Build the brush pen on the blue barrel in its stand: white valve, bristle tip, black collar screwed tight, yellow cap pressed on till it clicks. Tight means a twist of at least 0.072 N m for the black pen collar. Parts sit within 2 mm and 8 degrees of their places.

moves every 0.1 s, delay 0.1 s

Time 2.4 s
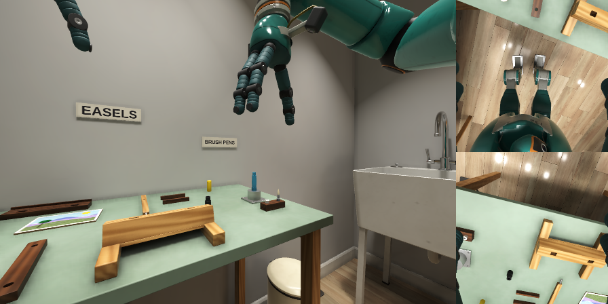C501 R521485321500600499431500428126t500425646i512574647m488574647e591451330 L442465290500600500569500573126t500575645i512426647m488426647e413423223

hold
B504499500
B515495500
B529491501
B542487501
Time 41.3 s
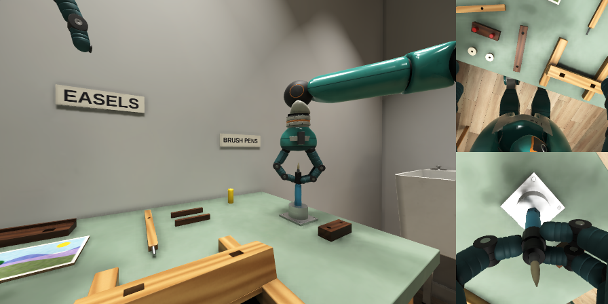C500 R548521359500600500598500480011t500485629i512515631m488512630e609461316 L441463289500600500569500572126t500575645i512426647m488426647e411421222

R500501500499474500500t500497500i500504500m500504500
R500501500499463500500t500496500m500504500e500500500
R500500500500453500500t500498500
R500499500500448500500t500499500m500503500
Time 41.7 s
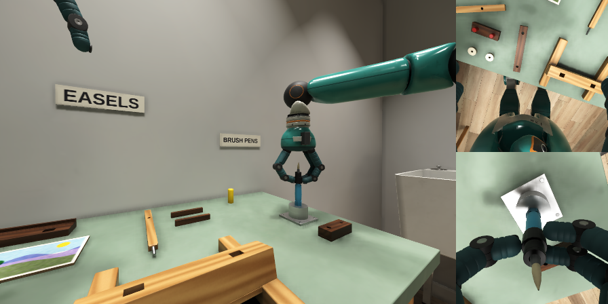C500 R548522359500600500597500524019t500481629i512518631m488516630e609461316 L441463289500600500569500572126t500575645i512426647m488426647e411422222

R500500500500445500500e501500499
R500500500500444500500
R501500499500444499500m500501500
R501500500500444499500
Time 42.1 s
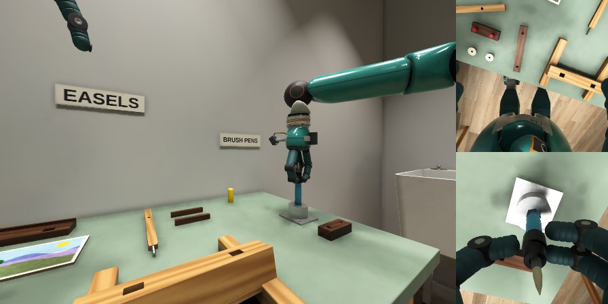C500 R548521359500600500549500587021t500481629i512519631m488518631e609462316 L441463289500600500569500572126t500575645i512426647m488426647e411421222

R501500500500444500500
R500499500500444500500e501500499
R501500500500444499500
R500500500500444499500
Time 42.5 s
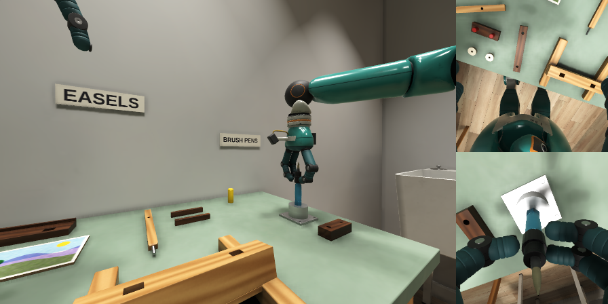C500 R548521359500600500468500595021t500481629i512519631m488518631e610463316 L441463289500600500569500572126t500575645i512426647m488426647e412421222

R500500501500444500500
R501500501500445500500
R501500501500444499500e500500500
R500500500500444499500
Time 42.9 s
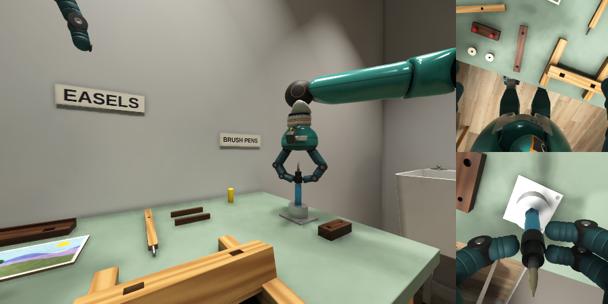C500 R549521359500600500408500540021t500481629i512519631m488518631e610464316 L441463289500600500569500572126t500575645i512426647m488426647e412421222

R499500500500444499500
R500500501500445500500
R500500501499445500500e499499501
R500500500500444499500
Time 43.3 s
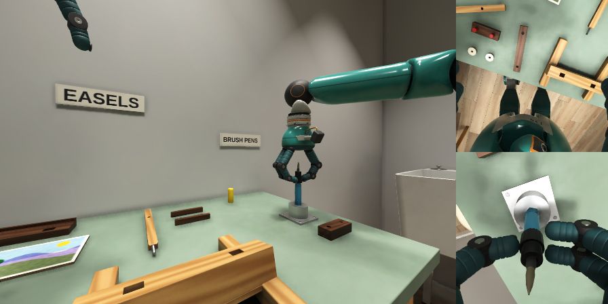C500 R549521359500600500409500459021t500481629i512519631m488518631e610465317 L441463289500600500569500572126t500575645i512426647m488426647e412421222

R499499500500444499500
R499500500500444499500
R500500500500444500500e500501500
R500500500500446500500
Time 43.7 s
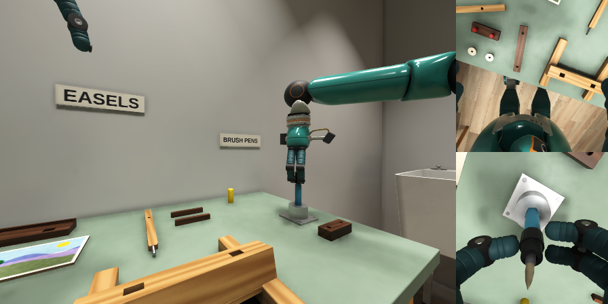C500 R548521359500600500470500405021t500481629i512519631m488518631e610466317 L441463289500600500569500572126t500575645i512426647m488426647e411421222

R499500500500454500500
R499500500500465500500
R500500500500480500500
hold
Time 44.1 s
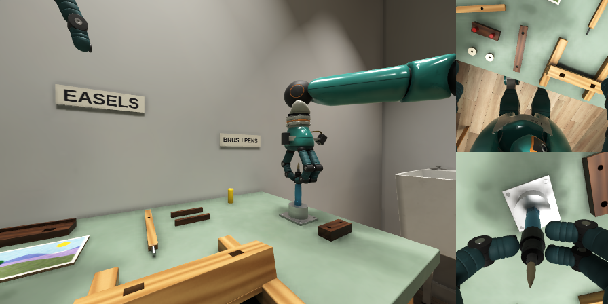C500 R548521359500600500530500405021t500481629i512519631m488518631e610467317 L441463289500600500569500572126t500575645i512426647m488426647e411421222

hold
hold
Rt500505501i500495500m500495500
hold
Ri500495500m500495500
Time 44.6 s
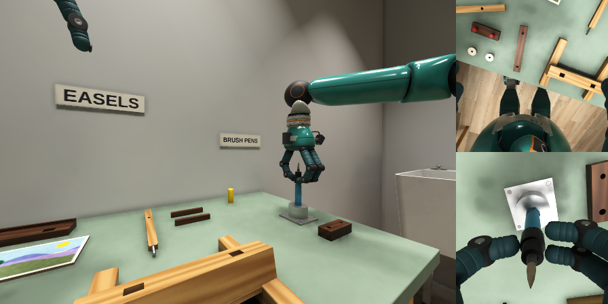C500 R548521359500600500532500405017t500483629i512517631m488516631e610467317 L441463289500600500569500572126t500575645i512426647m488426647e411421222

Rt500499500i500495500m500495500
R500500501500502500500i500500499m500495500
R500500501500506500500t500501498i500498499m500499499
R500500500500514500500t500507496i500496498m500498498
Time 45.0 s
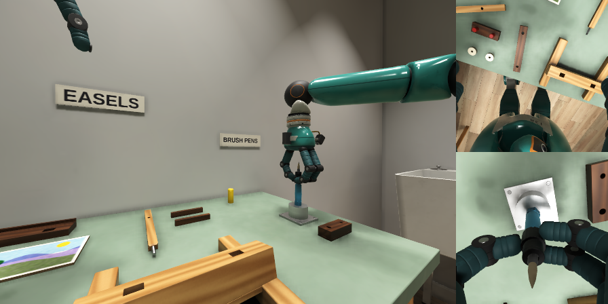C500 R548521359500600500530500405013t500483630i512514631m488512631e609467317 L441463289500600500569500572126t500575645i512426647m488426647e411421222

R500500500500525500500t500508495i500495497m500497497
R501500500500539500500t500507496e500495499
R501500500500551500500t500507497i500494497m500495497
R500500500500557500500i500493497m500494497
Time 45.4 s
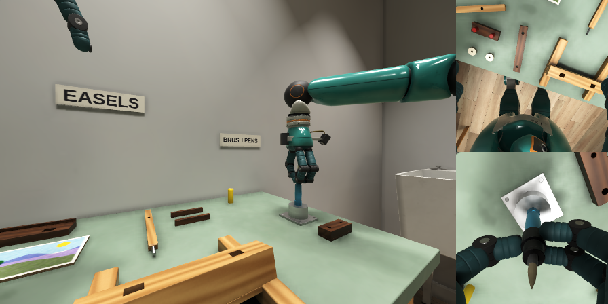C500 R548521359500600500485500401012t500485629i512514630m488512630e609466317 L441463289500600500569500572126t500575645i512426647m488426647e411421222

R500500500500559501500t500508496i500492497m500493497
R501500500501558501500t500509495i500491496m500493496e501497498
R501500499500558500500m500492496
R500500499500557500500
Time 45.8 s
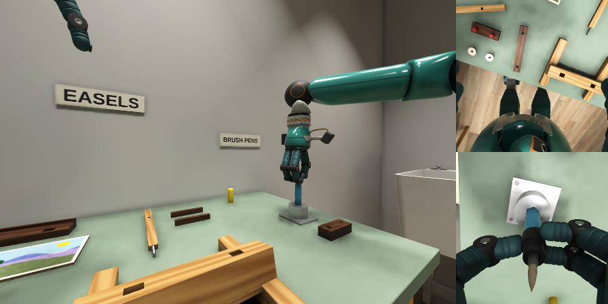C500 R549521359500600500415500448011t500485629i512514631m488512630e610465317 L441463289500600500569500572126t500575645i512426647m488426647e412421222

R500500500500558500500
R500501500500558500500e501497499
R500501499500558500500
R500500499500558500500
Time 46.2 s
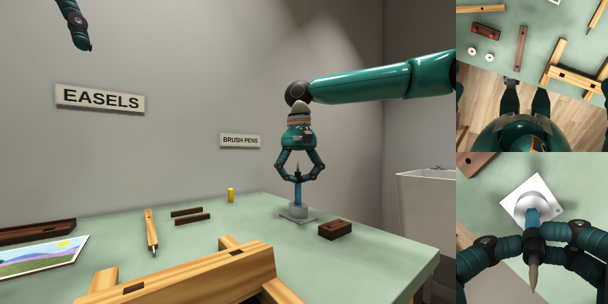C500 R548521359500600500405500531011t500485629i512514631m488512631e610464317 L441463289500600500569500572126t500575645i512426647m488426647e412421222

R500500499500558500500e500496499
R500501499500558501500
R499501499500557500500
R499501500500558500500
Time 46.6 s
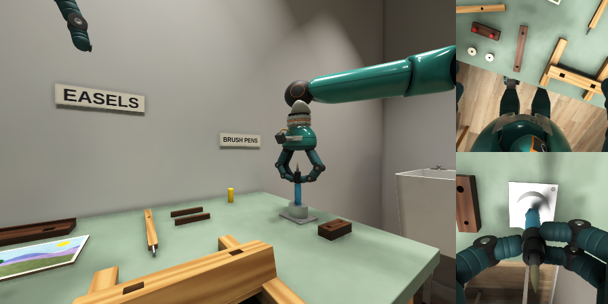C500 R548521359500600500462500593011t500485629i512514631m488512630e610463316 L441463289500600500569500572126t500575645i512426647m488426647e411421222

R499501500500558500500e499495500
R500501500500558501500
R500501500500558501500
R499501500500558501500
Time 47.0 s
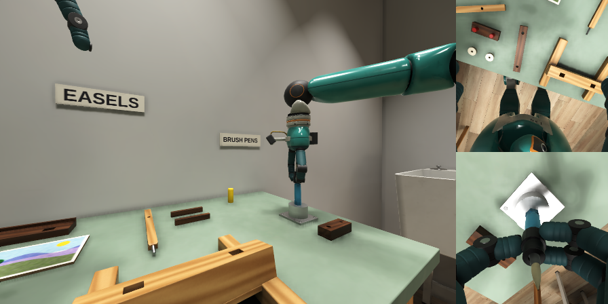C500 R548521359500600500546500589011t500485629i512514631m488512630e609462316 L441463289500600500569500572126t500575645i512426647m488426647e411421222

R499501500500558500500e498495501
R499501500500558500500
R499501501500556501500
R500501501500547501500
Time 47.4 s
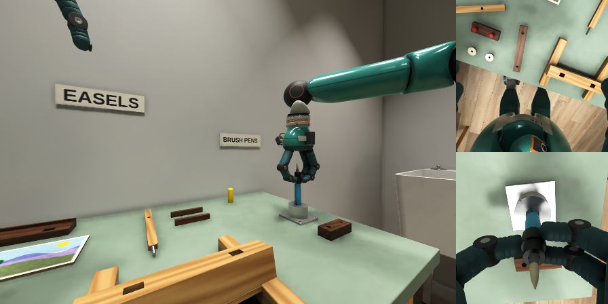C500 R548521359501600500597499523011t500485629i512514631m488512630e609461317 L441463289500600500569500572126t500575645i512426647m488426647e411421222

R500501501500536501500
R500501500500520501500e500496499
hold
R499501500500501500500
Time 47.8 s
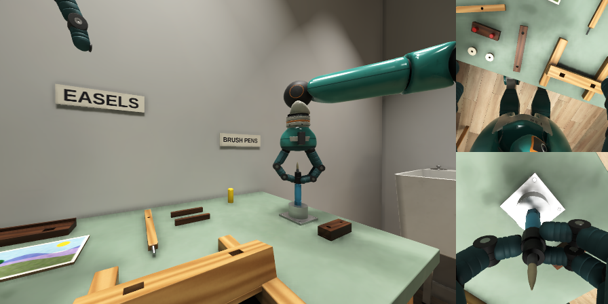C500 R548521359500600500598500479011t500485629i512514631m488512630e609460316 L441463289500600500569500572126t500575645i512426647m488426647e411421222

hold
hold
Rt500507497i500493497m500494497
R500501501500498501500t500502499i500497499m500498499
R500501501500493501500t500499500i500501500m500501500
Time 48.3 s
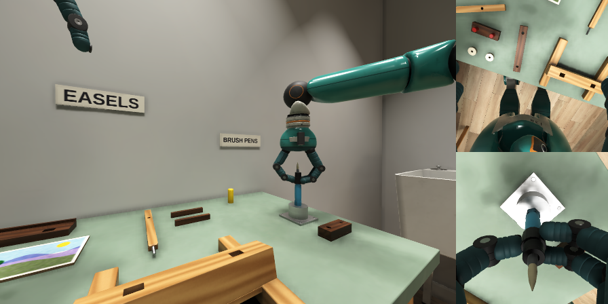C500 R548522359501600500598499479011t500485629i512514631m488512630e609460316 L441463289500600500569500572126t500575645i512426647m488426647e411421222

R500501500500487500500t500498500i500502500m500502500
R500501500500475500500t500497500i500504500m500504500
R500500500500463500500t500496500i500504500m500504500
R500499500500453500500t500498500i500502500m500504500
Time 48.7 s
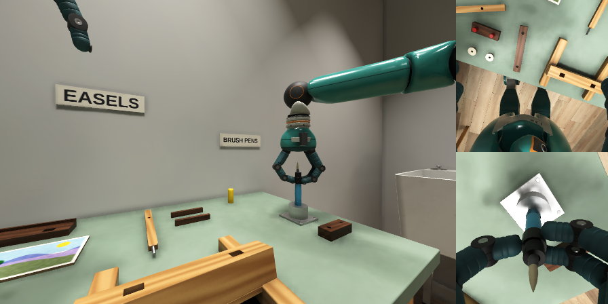C500 R548522359500600500600500507017t500482629i512517631m488515630e609461316 L441463289500600500569500572126t500575645i512426647m488426647e411421222

R500500499500447499500t500499500i500501500m500503500
R500500499500444499500e500500500
R501500500500444500500
R501500500500445500500
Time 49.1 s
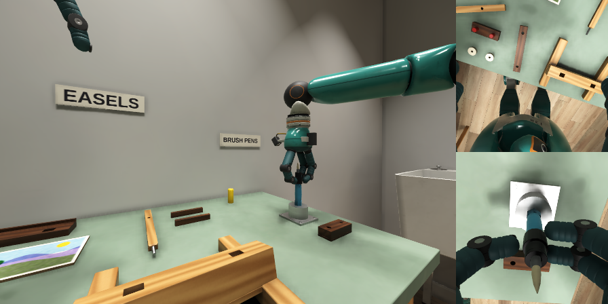C500 R548522359500600500565500576021t500481629i512518631m488518630e609462316 L441463289500600500569500572126t500575645i512426647m488426647e412421222

R501500500500445499500
R500500500500444499500e500500500
R500500500500445499500
R501499500500444499500
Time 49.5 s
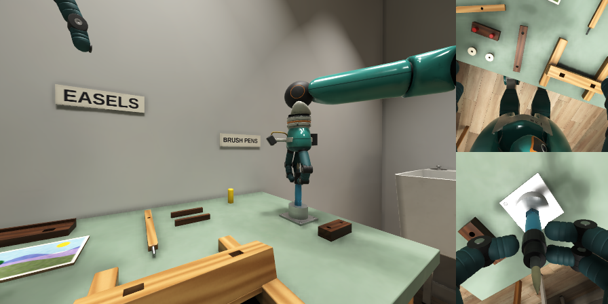C500 R548522359500600500488500599021t500481629i512518631m488518630e609463316 L441463289500600500569500572126t500575645i512426647m488426647e411422222

R501499500500444500500
R501500500499445500500e500501500
R500500501499445499500
R500500501500444499500
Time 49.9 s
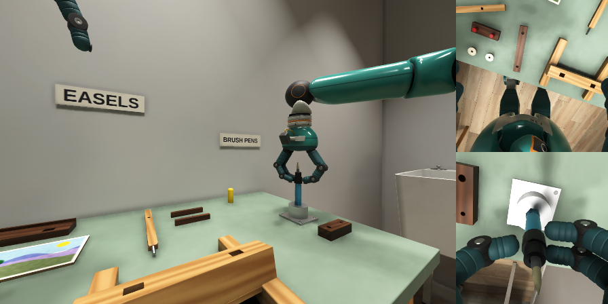C500 R549522359500600500419500558021t500481629i512518631m488518630e610464316 L441463289500600500569500572126t500575645i512426647m488426647e411421222

R500500501500444500500
R500500500500445500500e500500500
R500500501500445500500
R500500501500444499500
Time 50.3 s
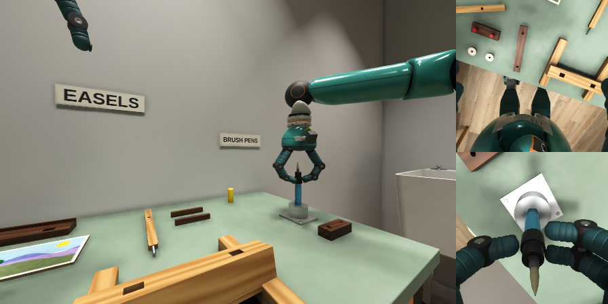C500 R549521359500600500402500479021t500481629i512518631m488518630e610464317 L441463289500600500569500572126t500575645i512426647m488426647e412421222

R500500501500444499500
R499500500500444500500e500501500
R499500500500444500500
R500500500500444499500
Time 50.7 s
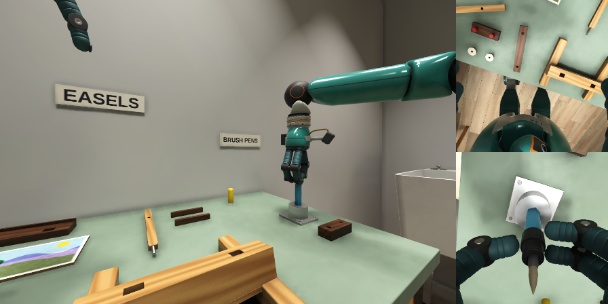C500 R548522359500600500450500413021t500481629i512518631m488518630e610466317 L441463289500600500569500572126t500575645i512426647m488426647e411422222

R500499500500446499500
R499500500500454500500e500500500
R499500500500465500500
R500500500500480500500
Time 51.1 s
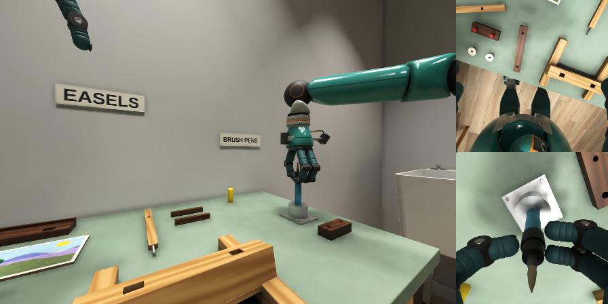C500 R548521359500600500521500402021t500481629i512518631m488518630e609466317 L441463289500600500569500572126t500575645i512426647m488426647e412421222

R500500500500493500500
hold
hold
Rt500506500i500495500m500495500
hold
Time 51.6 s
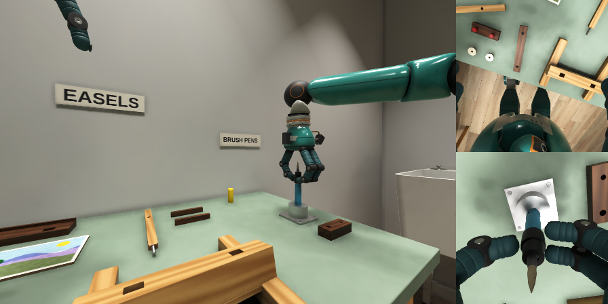C500 R548521359500600500533500405021t500481629i512518631m488518630e609466317 L441463289500600500569500572126t500575645i512426647m488426647e411421222

Ri500495500m500495500
R500500500500501500500t500498500i500499500m500495500
R500500500500502500500t500500499i500498499m500499499
R500500500500505500500t500505496i500495497m500497497
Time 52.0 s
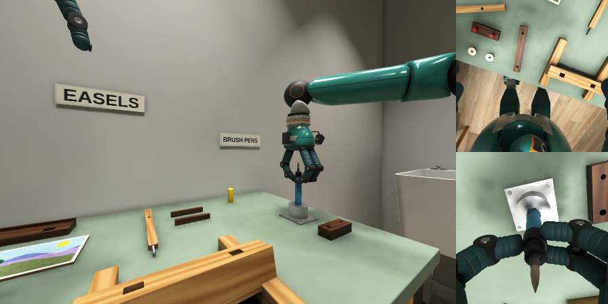C500 R548521359500600500532500405013t500484630i512515631m488513631e609466317 L441463289500600500569500572126t500575645i512426647m488426647e411421222

R500501500500514500500t500508496i500494497m500497498
R500500500500525500500m500496498
R500500500500540500500m500495498
R500500500500552501500i500494497e500495499
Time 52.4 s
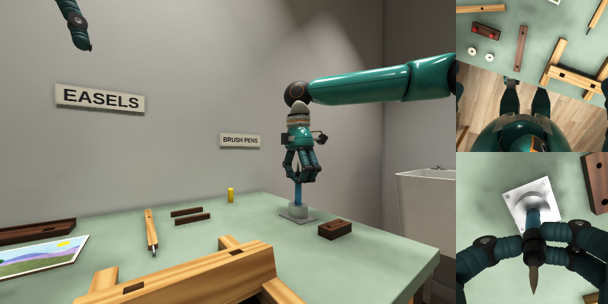C500 R548521359500600500504500400012t500485629i512514631m488514630e609466317 L441463289500600500569500572126t500575645i512426647m488426647e411421222

R501500500501557501500t500507496i500493497m500494497
R501500500501558500500t500508496m500493497
R500500500500558500500t500509495i500491496m500492496
R500500500500558501500
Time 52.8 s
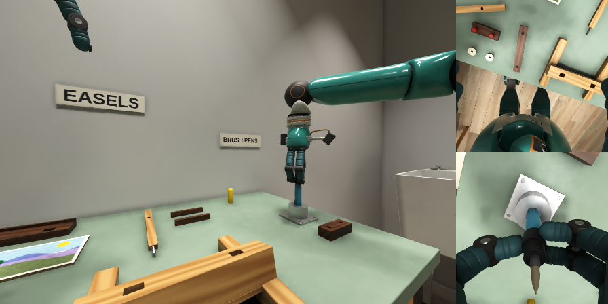C500 R548521359500600500428500430011t500485629i512514631m488513630e609465317 L441463289500600500569500572126t500575645i512426647m488426647e411421222

R501500499500558501500e500497499
R501500499500558500500
R500500499500558500500
R500501500500558500500e499496500
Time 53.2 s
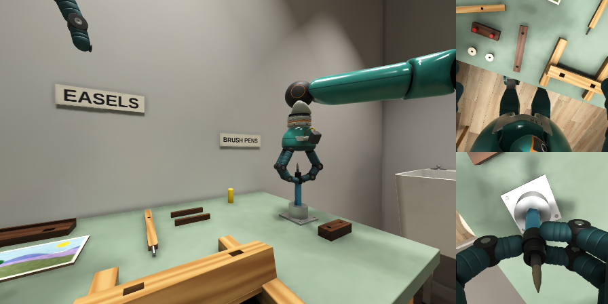C500 R549522359500600500400500509011t500485629i512514631m488513630e610465317 L441463289500600500569500572126t500575645i512426647m488426647e411421222

R500501500500558500500
R500500499500558500500
R500500499500558500500
R499500500500558500500e500497500
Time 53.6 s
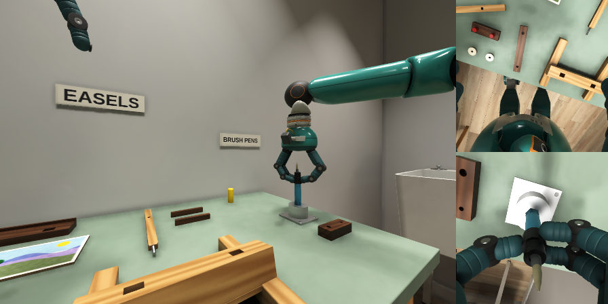C500 R548521359500600500443500582011t500485629i512514631m488513630e610464316 L441463289500600500569500572126t500575645i512426647m488426647e412421222

R499500500500558500500
R499500500500558501500e500495499
R499500500500558501500
R499500500500558500500
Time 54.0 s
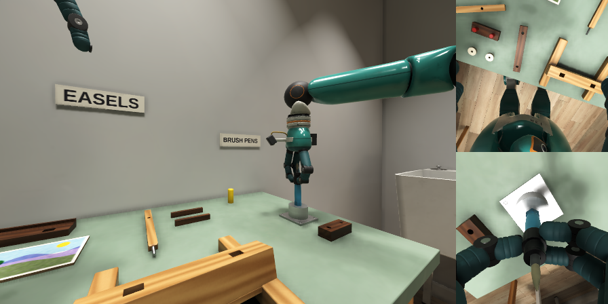C500 R548522359500600500526500597011t500485629i512514631m488513630e609462316 L441463289500600500569500572126t500575645i512426647m488426647e411422222

R500500500500558500500
R500500500500559501500e500496499
R499500500500558501500
R499500500500556501500
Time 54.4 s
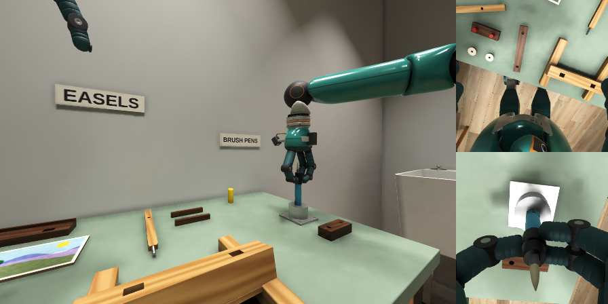C500 R548522359500600500590500543011t500485629i512514631m488513630e609461316 L441463289500600500569500572126t500575645i512426647m488426647e412421222

R500501500500548501500
R500501500500536500500
R500500500499520500500
hold
